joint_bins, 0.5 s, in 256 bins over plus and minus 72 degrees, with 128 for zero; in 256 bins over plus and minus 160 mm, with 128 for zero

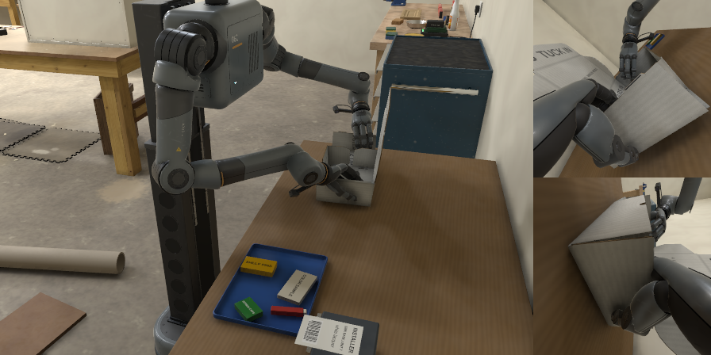R joints -7 17 -48 108 23 -29 -70, 433 67 34, 69 19 -70, -10 98 17, 9, tips 16 32 123, 24 58 123, 6 59 123, -14 60 121. L joints -17 54 4 93 120 -71 -103, 391 367 56, 26 -38 -89, -20 88 -43, 47, tips 15 -11 124, 26 -75 125, 6 -75 124, -15 -75 121. Torso joints 728. Base. Camera 660 -1161 741, -34 82 -47, 93 37 -2

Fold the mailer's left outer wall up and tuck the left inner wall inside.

128 128 128 128 128 128 128 0 128 128 128 128 128 128 128 128 128 128 128 128 123 149 121 171 104 154 168 89 129 125 128 128 129 128 128 128 128 128 130 128 129 128 128 128
